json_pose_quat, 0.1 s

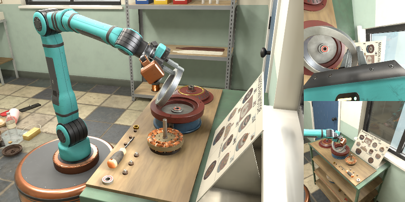R 688 -221 235, 83 11 -54, 54 7 84, 17. Base. Camera 832 -1323 620, -21 89 -41, 98 21 -4
{"arm": {"position": [0.688, -0.221, 0.235], "rotation": [0.315, 0.581, 0.659, 0.359], "gripper": 0.017}, "base": [0.000, 0.000, 0.000]}

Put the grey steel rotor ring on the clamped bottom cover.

{"arm": {"position": [0.694, -0.220, 0.227], "rotation": [0.297, 0.590, 0.672, 0.335], "gripper": 0.000}}
